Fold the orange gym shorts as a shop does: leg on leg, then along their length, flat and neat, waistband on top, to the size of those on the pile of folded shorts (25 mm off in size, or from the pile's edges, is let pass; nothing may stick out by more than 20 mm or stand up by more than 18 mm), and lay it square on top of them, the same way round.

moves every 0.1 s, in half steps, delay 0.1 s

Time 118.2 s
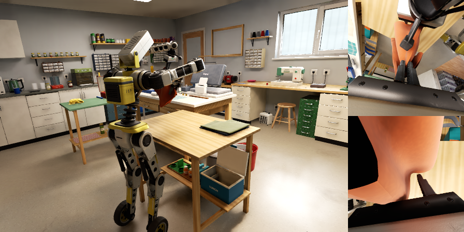C516 R491574679459587528557500582058e539516596 L483526687468592523442500418008e430489666

R487502509505500507503
R489502508505500507500
R489502508506500508500
R490502507506500508500
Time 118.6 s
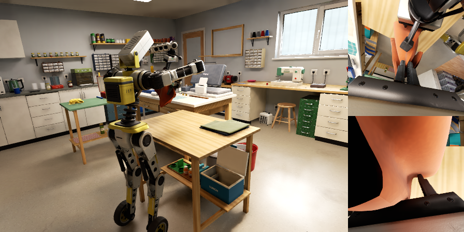C516 R488574681454583532557500582061e539518597 L483526687468592523442500418008e430489666

R489502508505500507500
R489502508505500507500
R489502508505500507500
R490502507505500507500
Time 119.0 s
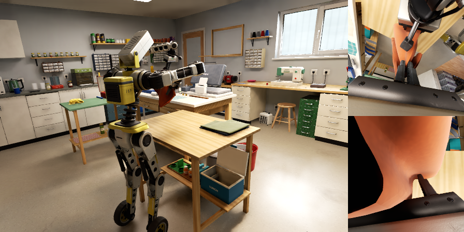C516 R485574682450579535557500582061e539521597 L483526687468592523442500418008e430489666

R487500506505500507500
R487500506505500507500
R490500507505500507500
R492500506503500505500
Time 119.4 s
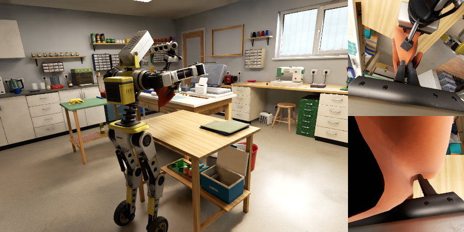C516 R483575684446575537557500582061e540523597 L483526687468592523442500418008e430489666

R493500505503500505500
R493500505
R495500503502500503500
R495500503501500502497
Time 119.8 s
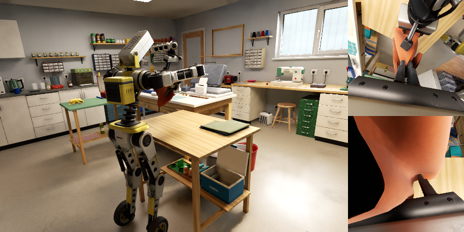C516 R482575685444573539557500582061e540525597 L483526687468592523442500418008e430489666

hold
hold
hold
hold
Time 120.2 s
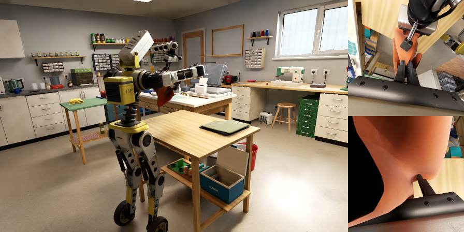C516 R481575685444573539557500582058e540525598 L483526687468592523442500418008e430489666

hold
R500500500500500500503
hold
R502500499500500500493
